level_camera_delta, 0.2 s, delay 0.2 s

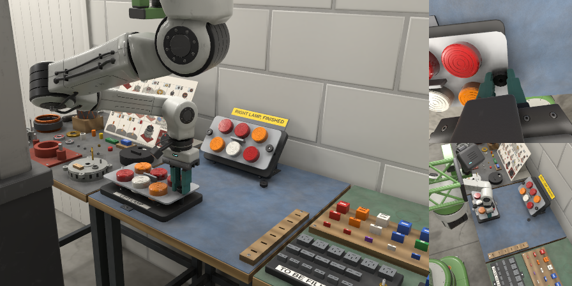R -85 540 1094, 0 100 0, 84 0 -54, 25. Base. Camera 613, 1 35 94, 100 -2 0

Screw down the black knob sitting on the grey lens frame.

R500500499500598500495 B500500500
